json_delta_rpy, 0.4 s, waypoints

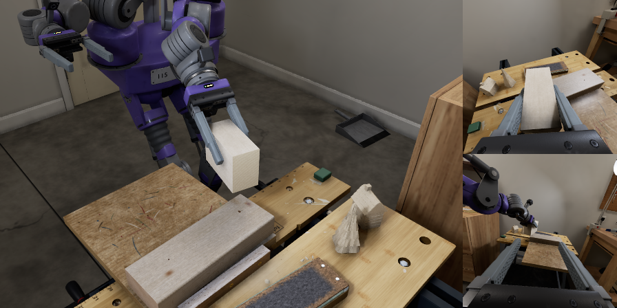R 277 -408 225, 100 6 -7, 6 -100 7, 80. L 651 -340 154, 82 -23 -52, -27 -96 0, 50. Camera 1082 -733 567, -61 54 -58, 67 74 -1

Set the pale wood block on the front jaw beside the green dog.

{"right": {"position": {"x": 0.0, "y": 0.1, "z": 0.0}}, "left": {"position": {"x": 36.6, "y": 95.3, "z": -5.3}, "rotation": {"roll": -0.1, "pitch": 0.0, "yaw": 8.3}, "grip": 0.50}}
